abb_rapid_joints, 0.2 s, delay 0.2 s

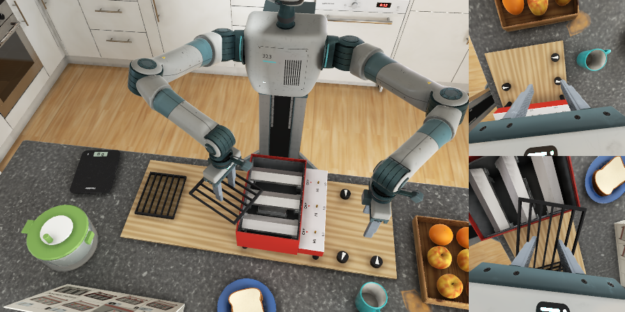R joints 112 26 -108 90 -70 83 -3, 643 -128 1136, -1 -1 -100, 89 -46 -1, 55. L joints 104 44 -99 82 -81 92 -52, 684 332 1122, 0 1 -100, 100 -1 0, 72. Torso joints 777. Base. Camera 1288 76 2193, -59 -15 -79, -18 98 -5
T_ROB_R: MoveAbsJ [111.9,26.2,-107.9,90.4,-70.3,82.9,-3.1], vmax, fine, tool0;
T_ROB_R: g_MoveTo 54.8;
T_ROB_L: MoveAbsJ [103.9,43.7,-99.1,82.5,-80.5,92.0,-52.2], vmax, fine, tool0;
T_ROB_L: g_MoveTo 71.5;
Set_torso [777.2];
Set_base [0.0,0.0,0.0];

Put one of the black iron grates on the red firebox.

T_ROB_R: MoveAbsJ [108.0,11.6,-103.9,77.1,-70.8,84.4,-22.7], vmax, fine, tool0;
T_ROB_R: g_MoveTo 39.5;
T_ROB_L: MoveAbsJ [103.9,43.8,-99.0,82.6,-80.5,92.0,-52.1], vmax, fine, tool0;
Set_base [-0.1,0.0,0.0];
